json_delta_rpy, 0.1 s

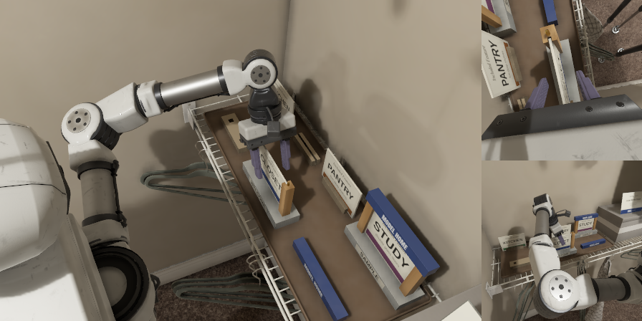R 633 147 1144, -4 -37 -93, -99 12 -1, 55. Base. Camera 297 -309 1833, 32 56 -76, 87 -49 0

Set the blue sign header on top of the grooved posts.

{"arm": {"position": {"x": -1.6, "y": -6.9, "z": 3.1}}}
